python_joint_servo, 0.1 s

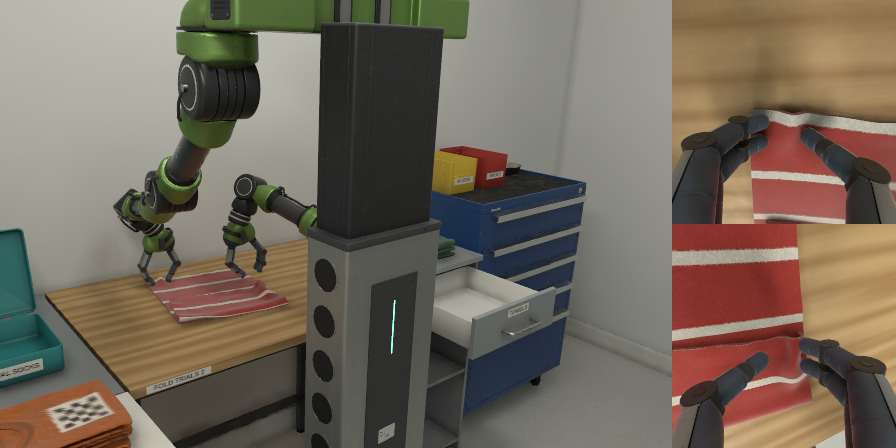R joints -18 5 103 21 -95 122, 470 -88 870, -5 -27 -96, -17 -95 27, 30, tips 0 -24 145, 12 23 146, -12 23 146. L joints -6 42 35 39 -83 79, 672 92 819, 1 2 -100, -18 -98 -2, 31, tips 0 25 145, 12 -23 146, -12 -23 146. Torso joints 668. Base. Camera -925 799 1497, 73 -63 -28, -65 -76 3
right.servo_j([-0.317, 0.081, 1.791, 0.367, -1.653, 2.135])
right.gripper.move(0.030)
right.move_thumb(0.000, -0.024, 0.145)
right.move_index(0.012, 0.023, 0.146)
right.move_middle(-0.012, 0.023, 0.146)
left.servo_j([-0.106, 0.734, 0.616, 0.680, -1.440, 1.371])
left.gripper.move(0.031)
left.move_thumb(0.000, 0.025, 0.145)
left.move_index(0.012, -0.023, 0.146)
left.move_middle(-0.012, -0.023, 0.146)
torso.move(0.668)
base.move(0.000, 0.000, 0.000)

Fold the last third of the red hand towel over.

right.servo_j([-0.276, 0.072, 1.801, 0.427, -1.636, 2.101])
left.servo_j([-0.107, 0.736, 0.602, 0.677, -1.432, 1.368])
left.gripper.move(0.033)
left.move_thumb(0.000, 0.026, 0.145)
left.move_index(0.012, -0.024, 0.147)
